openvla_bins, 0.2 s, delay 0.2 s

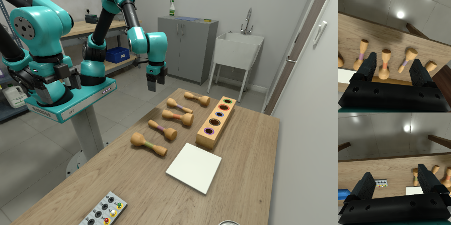R -340 -67 542, -4 81 59, 42 -52 74, 94. L -59 -132 811, -4 81 58, 44 -51 74, 74. Camera 524, 4 -81 -59

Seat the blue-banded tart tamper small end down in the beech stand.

128 128 128 128 128 128 255 151 138 141 128 135 131 110
